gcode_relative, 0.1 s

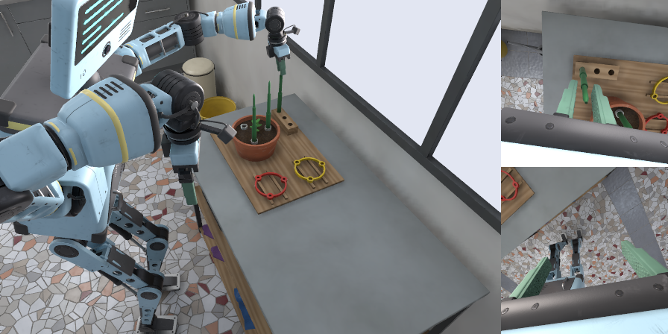R 345 -260 435, 0 0 -100, 0 -100 0, 110. L 635 471 249, 17 4 -98, 25 -97 0, 24. Base. Camera 444 -769 986, 3 69 -72, 100 -6 -1

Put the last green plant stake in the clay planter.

G4 P0
